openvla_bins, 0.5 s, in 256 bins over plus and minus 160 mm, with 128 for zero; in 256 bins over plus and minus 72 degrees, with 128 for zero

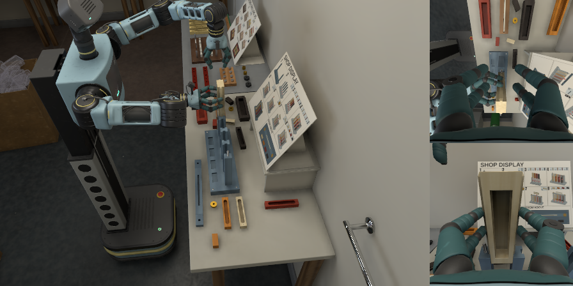R 18 -194 1392, 100 -9 3, 8 73 -68, 51, tips 19 -34 130, 19 34 131, -19 34 131, -19 -34 131. L 11 -342 1392, 4 68 73, 99 -10 3, 42, tips 19 29 132, 19 -29 131, -19 -29 131, -19 29 131. Base. Camera 1180, -4 -68 -73

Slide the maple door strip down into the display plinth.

128 128 128 128 128 128 83 128 128 128 128 128 128 128 128 128 128 128 128 129 142 120 128 128 128 96 128 128 128 128 128 128 128 128 128 128 128 128 128 128 128
